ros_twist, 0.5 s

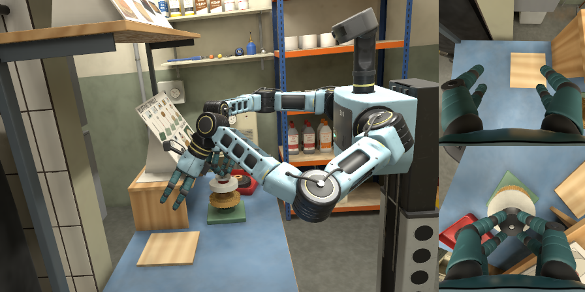R 520 -50 177, 0 0 -100, 76 65 0, 15, tips 20 -15 128, 19 16 129, -19 16 129, -19 -15 129. L 635 235 231, 57 0 -82, 0 -100 0, 90, tips 19 53 131, 19 -53 131, -19 -53 131, -19 53 132. Base. Camera 426 1066 611, 8 -95 -29, -99 -6 -9

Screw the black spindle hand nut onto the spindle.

right_twist: {linear: {x: 0.000, y: -0.001, z: 0.000}, angular: {x: -0.01, y: 0.00, z: -1.59}}
right_gripper: {position: 0.000}
right_thumb: {thumb_x: 0.000, thumb_y: 0.000, thumb_z: 0.000}
right_index: {index_x: 0.000, index_y: 0.001, index_z: 0.002}
right_middle: {middle_x: 0.000, middle_y: 0.000, middle_z: 0.000}
right_ring: {ring_x: 0.000, ring_y: 0.000, ring_z: 0.000}
left_twist: {linear: {x: 0.000, y: 0.000, z: 0.000}, angular: {x: 0.00, y: 0.00, z: 0.00}}
left_gripper: {position: 0.090}
left_thumb: {thumb_x: 0.000, thumb_y: 0.000, thumb_z: 0.000}
left_index: {index_x: 0.000, index_y: 0.000, index_z: 0.000}
left_middle: {middle_x: 0.000, middle_y: 0.000, middle_z: 0.000}
left_ring: {ring_x: 0.000, ring_y: 0.000, ring_z: 0.000}
cmd_vel: {linear: {x: 0.000, y: 0.000}, angular: {z: 0.000}}
